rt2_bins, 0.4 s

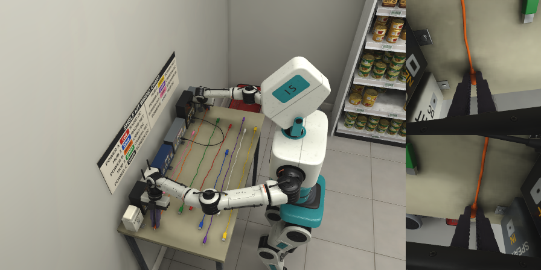R 634 -499 18, 3 -50 -87, 100 1 3, 11. L 623 378 17, 0 36 -93, -100 -2 0, 11. Base. Camera 82 1013 1431, 26 -64 -72, -95 -31 -6

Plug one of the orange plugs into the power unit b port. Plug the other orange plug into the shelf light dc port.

0 104 128 161 127 128 128 255 120 126 162 128 128 128 255 128 128 128
